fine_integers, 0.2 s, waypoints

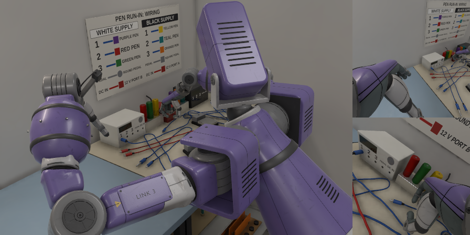R 634 -318 851, -8 8 -99, 99 15 -7, 12, tips 17 27 106, 18 65 107, 6 44 74, -10 40 66. L 451 232 1077, -8 -49 -87, -99 17 0, 96, tips 15 12 123, 21 -106 124, 4 -106 125, -13 -107 122. Base. Camera -259 741 1456, 58 -71 -40, -79 -62 -5
63394,-31849,85110,-19768,-22936,-115,1239,1687,2696,10624,1759,6513,10674,636,4357,7389,-981,4017,6560,45132,23181,107683,17403,-20716,4649,9600,1506,1199,12309,2108,-10567,12423,399,-10620,12530,-1252,-10690,12154,0,0,0

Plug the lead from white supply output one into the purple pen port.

63446,-32941,84305,-20045,-23304,-593,1233,1787,2896,10624,1731,6493,10781,636,4357,7489,-981,4016,6660,45136,23176,107683,17406,-20717,4642,9600,1503,1197,12309,2111,-10566,12424,396,-10619,12530,-1255,-10691,12154,4,3,1
